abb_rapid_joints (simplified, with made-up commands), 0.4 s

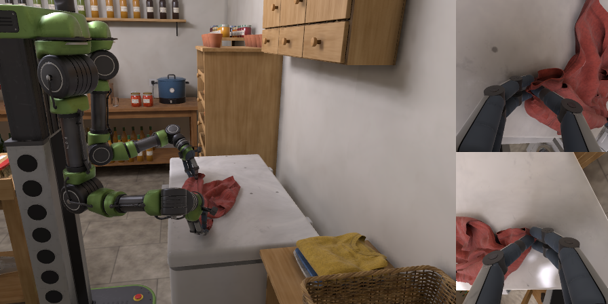R joints 31 -7 111 65 -95 97, 456 -260 876, 28 32 -90, -41 -81 -42, 0, tips 0 -5 146, 12 5 147, -12 6 147. L joints 19 -13 116 63 -84 102, 451 190 875, 28 -32 -90, 43 -80 42, 0, tips 0 6 145, 12 -6 147, -12 -4 146. Torso joints 640. Base. Camera 391 -1235 1484, 14 94 -32, 99 -15 1
T_ROB_R: MoveAbsJ [30.7,-7.5,111.0,65.3,-94.8,96.7], v10, fine, tool0;
T_ROB_R: g_MoveTo 0.0;
T_ROB_R: Set_thumb [0.0,-5.0,145.9];
T_ROB_R: Set_index [11.5,5.3,147.4];
T_ROB_R: Set_middle [-11.5,5.8,147.1];
T_ROB_L: MoveAbsJ [19.5,-13.3,116.2,62.6,-83.6,101.7], v10, fine, tool0;
T_ROB_L: g_MoveTo 0.0;
T_ROB_L: Set_thumb [0.0,5.7,145.5];
T_ROB_L: Set_index [11.5,-5.6,147.2];
T_ROB_L: Set_middle [-11.5,-4.1,146.4];
Set_torso [639.8];
Set_base [0.0,0.0,0.0];

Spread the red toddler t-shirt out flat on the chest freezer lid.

T_ROB_R: MoveAbsJ [29.2,-7.1,111.7,62.3,-94.4,98.8], v30, fine, tool0;
T_ROB_R: Set_thumb [0.0,4.0,138.9];
T_ROB_R: Set_index [11.5,-0.7,142.4];
T_ROB_R: Set_middle [-11.5,-0.2,142.1];
T_ROB_L: g_MoveTo 0.3;
T_ROB_L: Set_thumb [0.0,-22.7,127.4];
T_ROB_L: Set_index [11.5,18.0,134.5];
T_ROB_L: Set_middle [-11.5,17.5,134.9];
Set_base [0.2,0.1,0.0];
